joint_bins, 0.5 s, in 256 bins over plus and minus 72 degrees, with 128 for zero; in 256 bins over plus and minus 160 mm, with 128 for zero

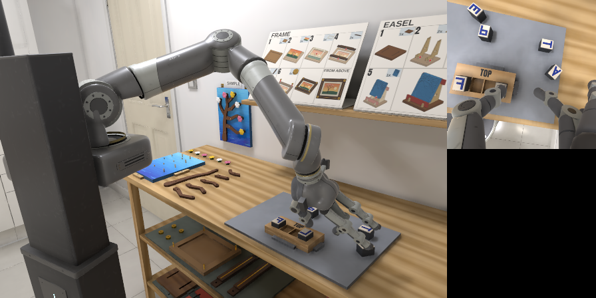R joints 32 71 -61 105 76 81 -62, 276 -545 90, 37 -11 -92, -18 -98 4, 55, tips 0 -43 178, 30 124 157, 0 35 178, -30 124 157. Torso joints 871. Camera -496 -721 555, 82 50 -30, 50 -86 -6

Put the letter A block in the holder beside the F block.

158 136 141 74 91 151 98 84 128 129 128 128 128 128 128 128 128 128 128 128 128
